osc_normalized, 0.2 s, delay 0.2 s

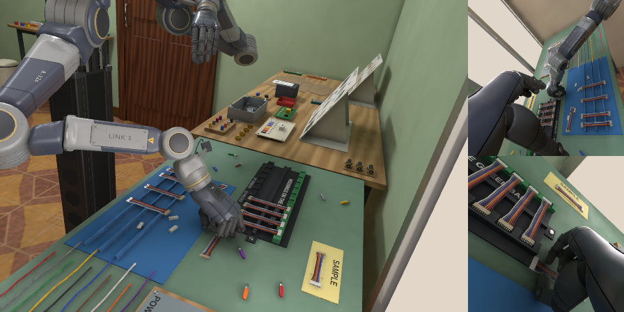R 465 -245 -4, 2 0 -100, 100 -2 2, 7, tips 17 31 107, 18 62 108, 6 45 64, -10 42 57, -22 42 52. L 249 40 319, 10 -24 -97, -37 89 -26, 96, tips 15 12 123, 21 -106 124, 4 -106 125, -13 -107 122, -28 -104 102. Base. Camera 633 -815 490, -24 87 -44, 94 33 12

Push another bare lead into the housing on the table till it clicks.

[0.002, -0.019, 0.005, 0.000, 0.000, 0.000, 0.84, 0.000, 0.000, 0.000, 0.000, 0.000, 0.000, 0.000, 0.000, 0.000, 0.000, 0.000, 0.000, 0.000, 0.000, 0.000, 0.000, 0.000, 0.000, 0.000, 0.000, 0.000, -1.00, 0.000, 0.000, 0.000, 0.000, 0.000, 0.000, 0.000, 0.000, 0.000, 0.000, 0.000, 0.000, 0.000, 0.000, 0.000, 0.000, 0.000, 0.000]
